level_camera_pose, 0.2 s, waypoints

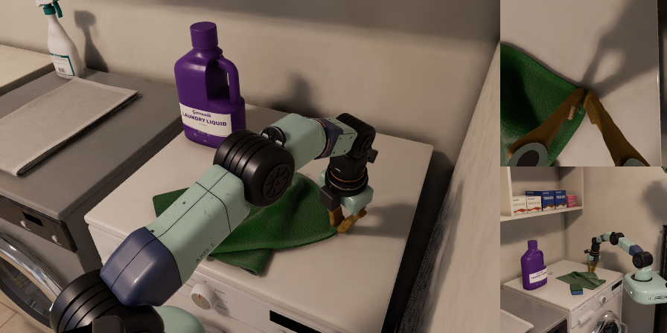R 149 552 530, 6 99 16, 57 10 -82, 2. Camera 567, -3 61 79, 100 4 0
R537638383506599516557510418002

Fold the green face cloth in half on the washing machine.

R537639383506599516557510418000
